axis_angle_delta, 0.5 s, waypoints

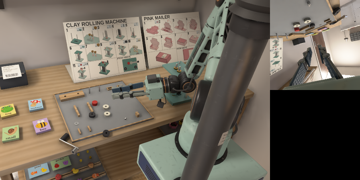R 424 80 130, 41 88 -24, -90 43 0, 26. Base. Camera -280 430 698, 70 -43 -57, -47 -88 9

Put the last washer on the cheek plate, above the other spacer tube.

position: 1.0 14.3 -7.2; rotation: -0.53 0.20 0.83 10.7
base: 0.0 0.0 0.0
